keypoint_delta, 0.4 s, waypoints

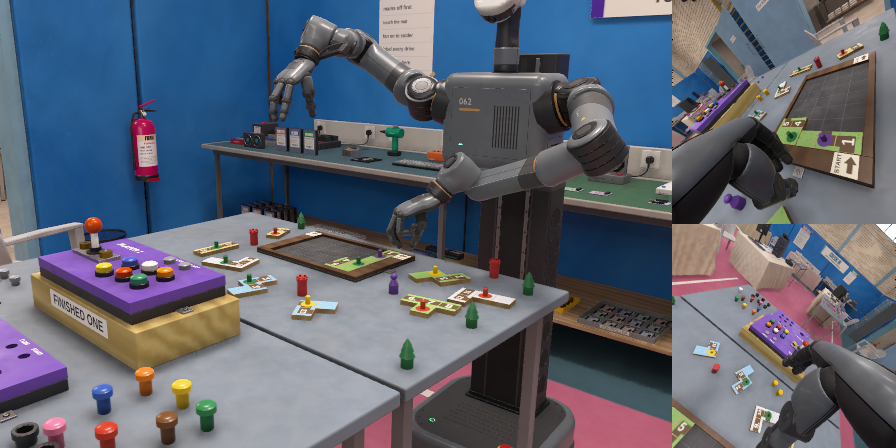R -98 123 1554, 0 100 0, -64 0 -77, 96, tips 17 -13 122, 29 106 123, 6 107 125, -13 40 67. L 174 434 1508, -10 99 3, 99 9 7, 19, tips 17 -29 124, 25 -65 125, 6 -65 124, -13 -40 66. Base. Camera 511, 0 25 97, 100 0 0

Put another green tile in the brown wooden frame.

R500500500t500500500i500500500r500500501 L562513452511500478507503513t500500500i500500500m500501500r500500500 B500500500
